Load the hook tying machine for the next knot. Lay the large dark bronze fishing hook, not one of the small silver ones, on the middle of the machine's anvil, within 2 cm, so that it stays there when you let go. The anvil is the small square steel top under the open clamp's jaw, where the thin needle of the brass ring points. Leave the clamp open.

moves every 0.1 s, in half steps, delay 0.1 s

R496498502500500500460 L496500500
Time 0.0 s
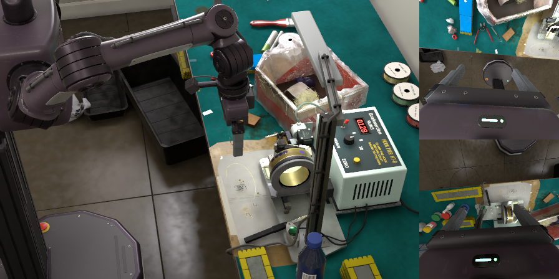C544 R505770536500600500484500599110e432700515 L495770673500600500517500401110e419699685

R488516498504496496460e490506478
R474544492510492488460e463520435
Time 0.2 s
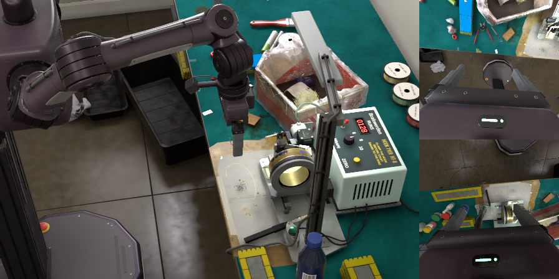C544 R505771536501600501482499598110e431700513 L495770674500600500517500401110e419699685

R462566491514488480500 L496498500
R458574495518484474500 L496496498
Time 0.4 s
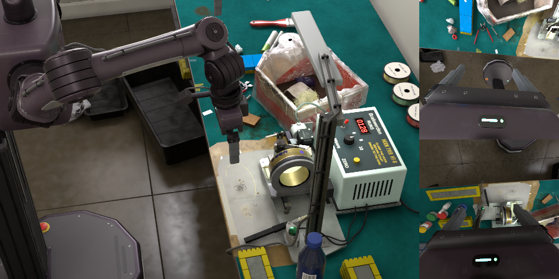C544 R501779535508599506478496597102e425705501 L495770674500600500517500401110e419699685

R462574501518482474460
R466572506518482474460
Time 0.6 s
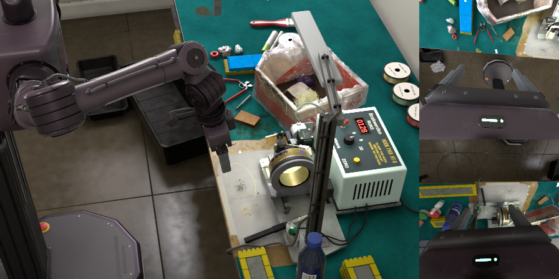C544 R496787535518597514470492595073e418715489 L495770673500600500517500401110e419699685

R472568514516480474460e459624425
R476562516512482476465e469638442
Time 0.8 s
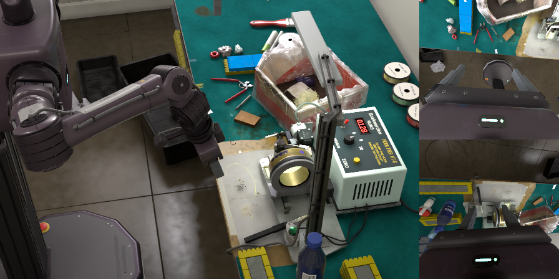C544 R494795536526594522462489592044e413729480 L495770673500600500517500401110e419699685

R476558518508482476500e477660462
R478556526506480476500e482674482
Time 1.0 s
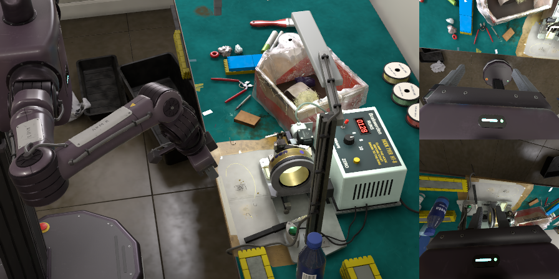C544 R491802538533591527455490589024e410748476 L495770673500600500517500401110e419699685

R482556532506478478500
R484560534502478478500e468602508
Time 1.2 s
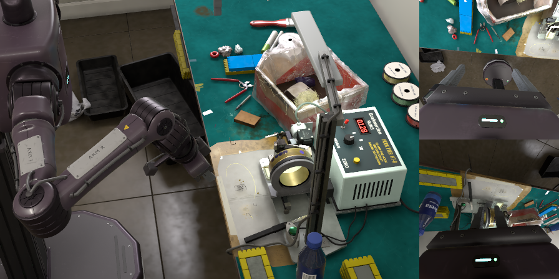C544 R490808541538587532447493584024e408766476 L495770673500600500517500401110e419699685

R489560546498474476500e468558506
R495558556494472478500e486520502
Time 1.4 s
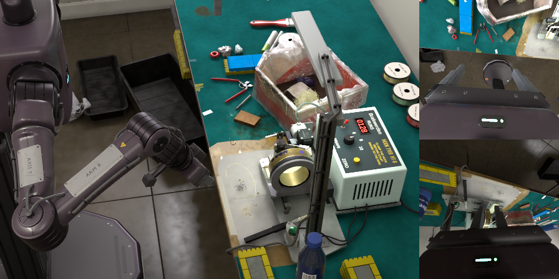C544 R489815546543583535438499579024e404774477 L495770673500600500517500401110e419699685

R501552562490472480500e514496502
R505540558488474486500e536492503
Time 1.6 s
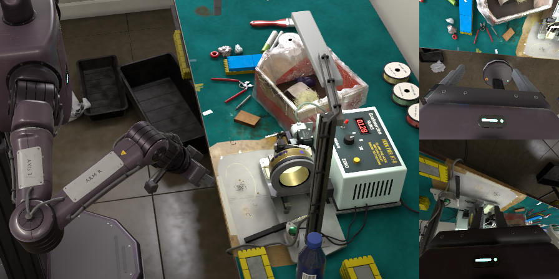C544 R489821553545581537430506571024e405774477 L495770673500600500517500401110e419699685

R507530550488480492500e546510511
R509526546488482492500
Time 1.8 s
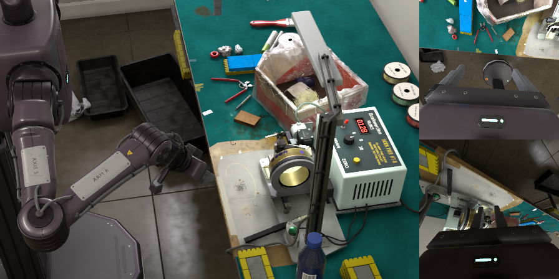C544 R490825559545582537425512565024e410774478 L495770673500600500517500401110e419699685

R509528554486478494500
R513530568482476498500
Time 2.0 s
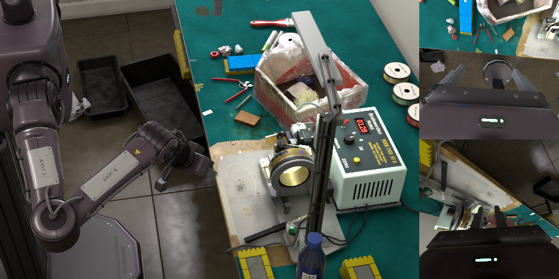C544 R491828564544582536420517558024e415782482 L495770673500600500517500401110e419699685

R517530578478472500500e597558575
R521528582476472502500e607520574
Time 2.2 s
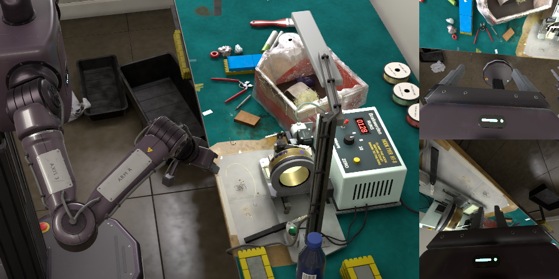C544 R494832573540585534415521547024e425789490 L495770673500600500517500401110e419699685

R521524580476472504500e607498578
R519522578476472506500e601484583
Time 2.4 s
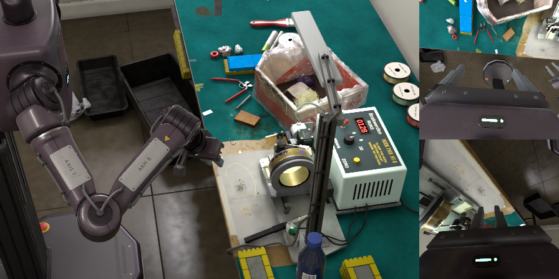C544 R496835582535589530410523536024e437789499 L495770674500600500517500401110e419699685

R519522576476474510500e597468589
R519522576476476512500e591458597
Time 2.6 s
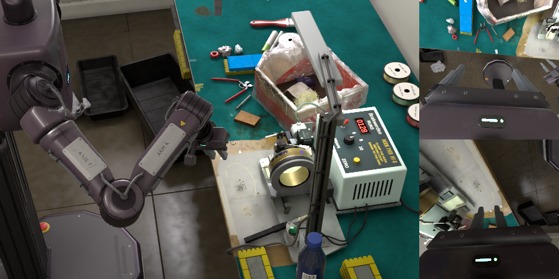C544 R499838590528593524406523524024e448785508 L495770673500600500517500401110e419699685

R519522576476474512500e584446605
R519522574478474514500e572438609
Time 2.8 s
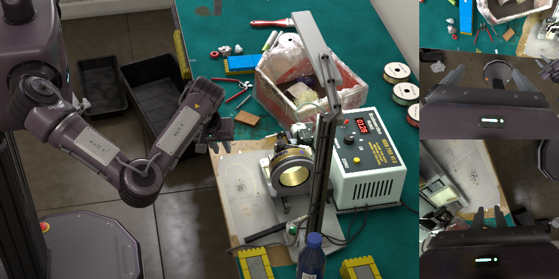C544 R501841599522596518403519512024e457780520 L495770673500600500517500401110e419699685

R519522572480476516500e558438619
R515526572480476516500e542442629
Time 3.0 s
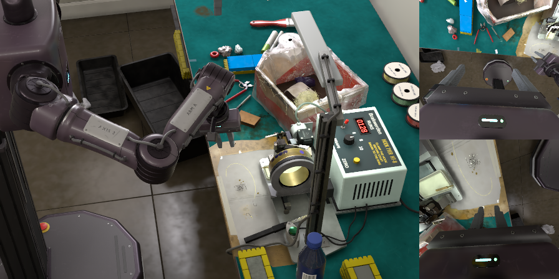C544 R504844607514598512401514502024e464773532 L495770674500600500517500401110e419699685

R513530568482476516500e526448638
R513532562484480514500e506464638
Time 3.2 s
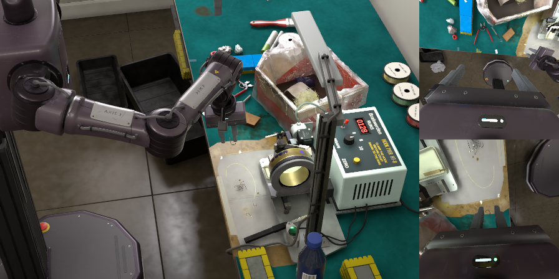C544 R505847615506600506401507491024e467767547 L495770674500600500517500401110e419699685

R509528552490488510500e496478624
R503526542494496506500e485488596
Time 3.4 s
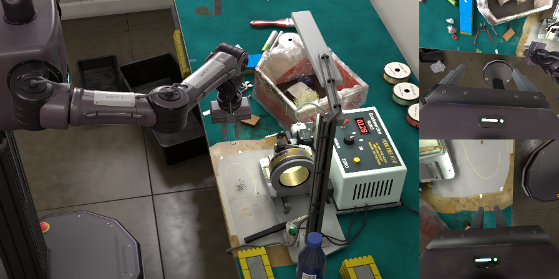C544 R507851621501600501401501486024e466764561 L495770674500600500517500401110e419699685

R502516524498500502500e487498560
R498506508
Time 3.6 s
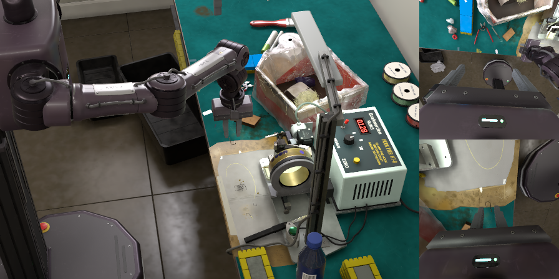C544 R507853624500600500401500486024e465763568 L495770674500600500517500401110e419699685

hold
hold
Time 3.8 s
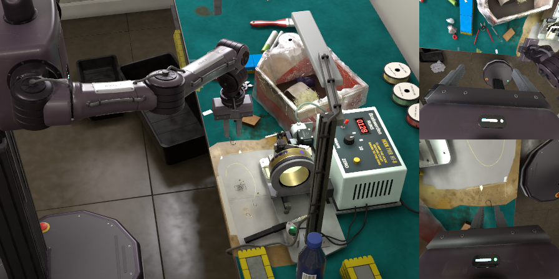C544 R507853625500600500401500486024e465763568 L495770674500600500517500401110e419699685

hold
hold
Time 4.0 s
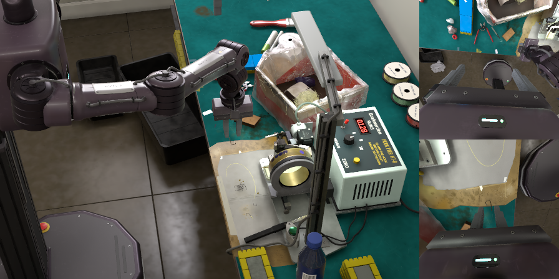C544 R507853625500600500401500486024e465763568 L495770674500600500517500401110e419699685

hold
R494498496
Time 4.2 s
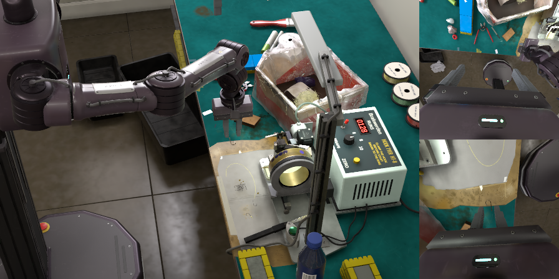C544 R507853625500600500401500486024e465763568 L495770674500600500517500401110e419699685

hold
hold
